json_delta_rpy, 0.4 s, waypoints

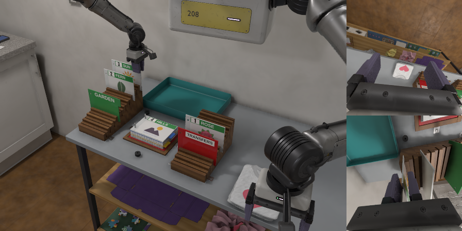R -197 -432 231, 0 0 -100, 99 -12 0, 18. L 536 289 387, 0 0 -100, 0 -100 0, 94. Base. Camera 1016 275 943, -75 -33 -57, -40 92 0

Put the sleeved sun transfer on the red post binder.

{"right": {"position": {"x": -0.2, "y": 0.1, "z": 0.0}, "grip": 0.02}, "base": {"forward": 0.0, "left": 0.1, "turn_left": 0.0}}
